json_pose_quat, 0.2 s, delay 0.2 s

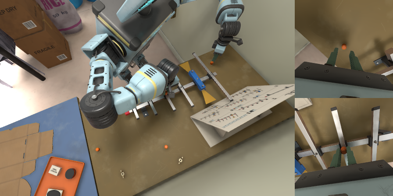R 375 -170 115, 0 0 -100, -50 -87 0, 18. L 487 245 65, 0 0 -100, 17 -99 0, 36. Base. Camera 539 -465 779, -31 28 -91, 80 59 -9
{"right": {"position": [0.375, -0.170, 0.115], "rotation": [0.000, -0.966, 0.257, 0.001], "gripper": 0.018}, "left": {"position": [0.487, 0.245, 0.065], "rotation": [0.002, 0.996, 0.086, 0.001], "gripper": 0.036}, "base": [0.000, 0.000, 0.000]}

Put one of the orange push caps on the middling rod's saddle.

{"right": {"position": [0.375, -0.170, 0.107], "rotation": [0.001, -0.966, 0.257, 0.001], "gripper": 0.000}, "left": {"position": [0.486, 0.244, 0.064]}}
